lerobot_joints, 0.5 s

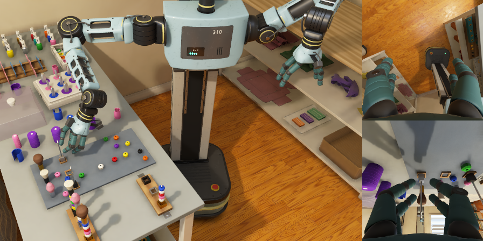R joints 91 100 -116 121 40 -73 10, 374 -536 76, 24 -52 -82, 90 43 0, 26, tips 18 -21 131, 19 21 131, -19 21 131, -19 -20 131. L joints -9 130 31 111 -47 90 -54, 385 276 361, 0 0 -100, 0 -100 0, 112, tips 19 66 131, 19 -66 131, -19 -66 131, -19 66 131. Torso joints 693. Base. Camera 1333 -246 1076, -73 10 -68, 10 99 4
{"right_j1.pos": 91.4, "right_j2.pos": 99.7, "right_j3.pos": -115.5, "right_j4.pos": 121.1, "right_j5.pos": 39.9, "right_j6.pos": -72.6, "right_j7.pos": 10.5, "right_grip.pos": 23, "right_thumb_x.pos": 18.3, "right_thumb_y.pos": -21.0, "right_thumb_z.pos": 130.7, "right_index_x.pos": 18.6, "right_index_y.pos": 21.1, "right_index_z.pos": 131.3, "right_middle_x.pos": -18.6, "right_middle_y.pos": 20.9, "right_middle_z.pos": 131.0, "right_ring_x.pos": -18.6, "right_ring_y.pos": -20.5, "right_ring_z.pos": 130.7, "left_j1.pos": -9.4, "left_j2.pos": 129.9, "left_j3.pos": 30.7, "left_j4.pos": 111.1, "left_j5.pos": -47.2, "left_j6.pos": 90.1, "left_j7.pos": -54.4, "left_grip.pos": 100, "left_thumb_x.pos": 18.6, "left_thumb_y.pos": 66.1, "left_thumb_z.pos": 131.0, "left_index_x.pos": 18.6, "left_index_y.pos": -66.1, "left_index_z.pos": 131.0, "left_middle_x.pos": -18.6, "left_middle_y.pos": -66.1, "left_middle_z.pos": 131.0, "left_ring_x.pos": -18.6, "left_ring_y.pos": 66.1, "left_ring_z.pos": 131.0, "t1.pos": 693.5, "forward.pos": 0.0, "left.pos": 0.0, "turn_left.pos": 0.0}

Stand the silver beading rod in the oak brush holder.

{"right_j1.pos": 90.0, "right_j2.pos": 98.3, "right_j3.pos": -116.2, "right_j4.pos": 115.8, "right_j5.pos": 39.7, "right_j6.pos": -68.0, "right_j7.pos": 9.5, "right_grip.pos": 23, "right_thumb_x.pos": 18.2, "right_thumb_y.pos": -20.6, "right_thumb_z.pos": 130.5, "right_index_x.pos": 18.6, "right_index_y.pos": 20.5, "right_index_z.pos": 131.3, "right_middle_x.pos": -18.6, "right_middle_y.pos": 21.2, "right_middle_z.pos": 131.1, "right_ring_x.pos": -18.6, "right_ring_y.pos": -20.3, "right_ring_z.pos": 130.2, "left_j1.pos": -9.4, "left_j2.pos": 129.9, "left_j3.pos": 30.7, "left_j4.pos": 111.1, "left_j5.pos": -47.2, "left_j6.pos": 90.1, "left_j7.pos": -54.3, "left_grip.pos": 100, "left_thumb_x.pos": 18.6, "left_thumb_y.pos": 66.1, "left_thumb_z.pos": 131.0, "left_index_x.pos": 18.6, "left_index_y.pos": -66.1, "left_index_z.pos": 131.0, "left_middle_x.pos": -18.6, "left_middle_y.pos": -66.1, "left_middle_z.pos": 131.0, "left_ring_x.pos": -18.6, "left_ring_y.pos": 66.1, "left_ring_z.pos": 131.0, "t1.pos": 693.5, "forward.pos": 0.0, "left.pos": -0.1, "turn_left.pos": 0.0}
